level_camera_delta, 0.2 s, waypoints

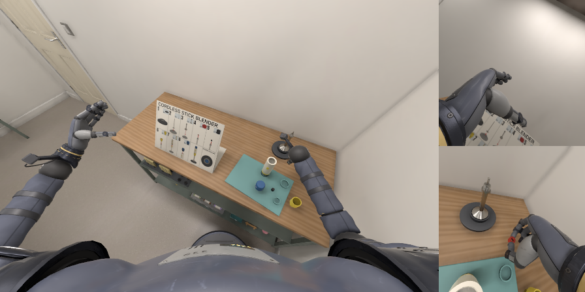R 379 686 384, -6 99 10, 90 1 44, 4, tips 18 33 106, 19 60 108, 6 44 65, -10 41 58, -22 41 53. L -388 374 377, 90 -6 44, 42 43 -80, 96, tips 15 12 123, 21 -106 124, 4 -106 125, -13 -107 122, -28 -104 102. Camera 810, 0 82 57, 100 0 0

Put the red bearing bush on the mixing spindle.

R517470537500510499497t500502499i501496498m500500500r500500500l501500500 L500500500
